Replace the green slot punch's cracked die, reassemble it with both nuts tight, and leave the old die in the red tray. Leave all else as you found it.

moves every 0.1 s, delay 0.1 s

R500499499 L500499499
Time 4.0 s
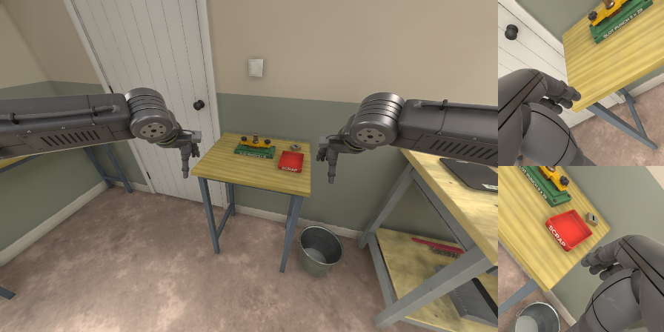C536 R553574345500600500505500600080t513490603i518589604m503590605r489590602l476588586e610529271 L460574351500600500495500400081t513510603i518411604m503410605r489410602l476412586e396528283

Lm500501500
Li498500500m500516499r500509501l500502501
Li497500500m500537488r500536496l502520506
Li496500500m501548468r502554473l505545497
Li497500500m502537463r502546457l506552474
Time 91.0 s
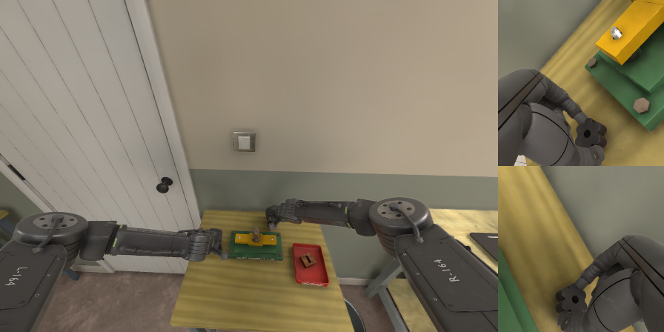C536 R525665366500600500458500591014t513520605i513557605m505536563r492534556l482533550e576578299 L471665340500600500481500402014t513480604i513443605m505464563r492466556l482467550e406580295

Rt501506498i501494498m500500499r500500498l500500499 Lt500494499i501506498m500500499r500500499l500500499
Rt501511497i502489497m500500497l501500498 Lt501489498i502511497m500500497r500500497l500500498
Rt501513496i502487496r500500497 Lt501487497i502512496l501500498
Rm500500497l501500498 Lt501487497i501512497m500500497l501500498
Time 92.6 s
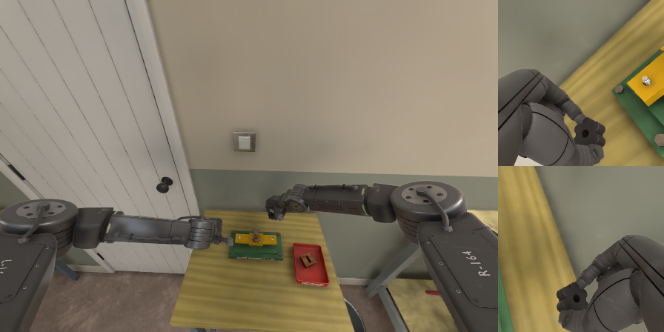C536 R525646363500600501437500577012t513522604i514556605m505537553r492534548l482534543e585564298 L476646341500600500497500400012t513479604i513445605m506462553r492466548l482466543e410572300

R497494451499477500500 L549498510500486500500e559494528
R497499451499479500500 L539504507500490500500e552490522
R496502456499482500500 L523510504e537493514
R496506466500486500500 L510511501
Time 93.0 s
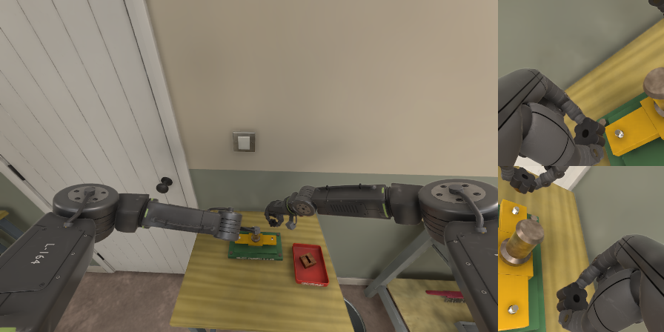C536 R524644349500600500420500560012t513522604i514556605m505537553r491535547l482535543e592562294 L490646344500600500512500401012t513479604i513445605m506462553r491465547l482465543e426570307

R497511479 L502509500
R498513489
hold
hold
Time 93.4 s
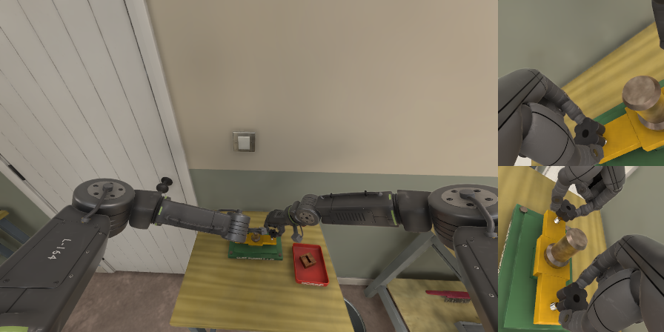C536 R523647343500600501414500552012t513522604i514556605m505537553r491535547l482535543e593564293 L492648344500600500513500401012t513479604i513445605m506462553r491465547l482465543e428570307

hold
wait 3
R499500498
hold
hold
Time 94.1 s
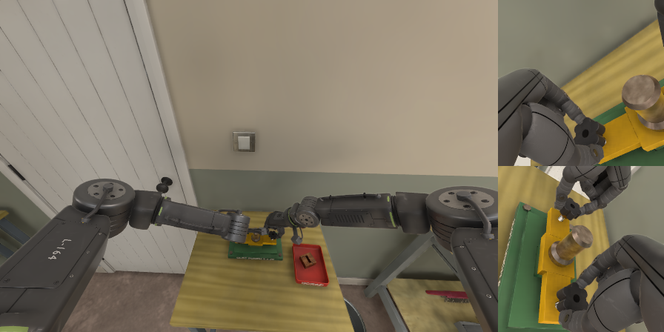C536 R523648342500600500414500552012t513522604i514556605m505537553r491535547l482535543e593564293 L492648344500600500513500401012t513479604i513445605m506462553r491465547l482465543e428570307

R499499499
hold
R499499499
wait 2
R499501498 L500501499
R499502498 L500502499
R499503498 L500503499
L499503499
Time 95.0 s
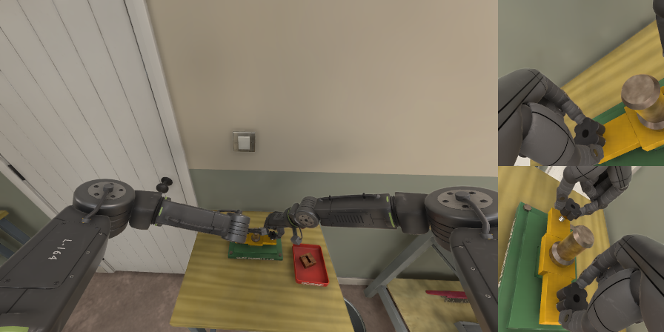C536 R523649342500600500414500552012t513522604i514556605m505537553r491535547l482535543e593565294 L492649344500600500513500401012t513479604i513445605m506462553r491465547l482465543e428571307

R500502499
R500502499 L500502499
L500501499
R500502498500501500500 L500502499
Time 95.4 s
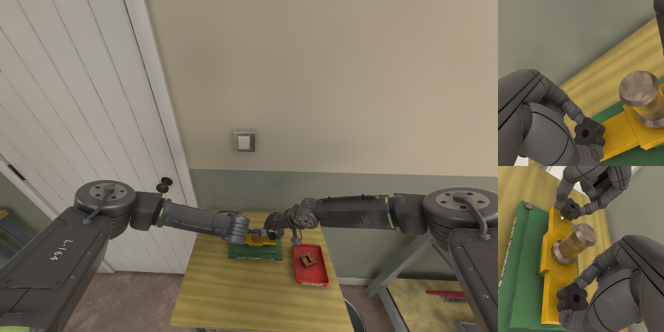C536 R523650342500600500414500552012t513522604i514556605m505537553r491535547l482535543e593565294 L492650344500600500513500401012t513479604i513445605m506462553r491465547l482465543e428571307

R499501498499508500500 L500500499501507500500
R499501497499517500500e502507498 L500500499501517500500
R499501497499531499500t503512497r500501499 L500500499500532500500
R499501497500545500500 L500500499500545500500e478485495
